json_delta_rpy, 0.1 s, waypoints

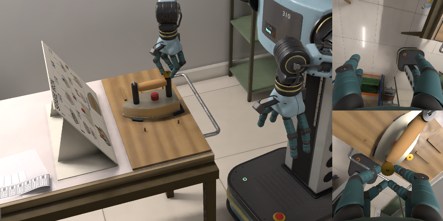R 433 -174 153, 0 0 -100, 44 -90 0, 20, tips 18 -18 130, 19 19 130, -19 6 127, -19 -6 127. L 412 410 277, 0 0 -100, 0 -100 0, 112, tips 19 66 131, 19 -66 131, -19 -66 131, -19 66 131. Base. Camera 1033 1129 1057, -32 -73 -60, -90 44 -6

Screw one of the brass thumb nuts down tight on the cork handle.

{"right": {"position": {"x": -0.4, "y": 15.8, "z": -0.5}, "rotation": {"roll": 0.3, "pitch": 0.0, "yaw": -51.9}, "grip": 0.05, "thumb": {"thumb_x": 0.2, "thumb_y": 10.2, "thumb_z": -3.5}, "index": {"index_x": 0.0, "index_y": -15.9, "index_z": -5.8}, "middle": {"middle_x": 0.0, "middle_y": -5.3, "middle_z": -2.9}, "ring": {"ring_x": 0.0, "ring_y": 5.3, "ring_z": -2.9}}, "left": {"position": {"x": 0.0, "y": -0.1, "z": 0.1}, "rotation": {"roll": 0.0, "pitch": -0.1, "yaw": 0.0}}, "base": {"forward": 0.1, "left": -0.4, "turn_left": 0.0}}
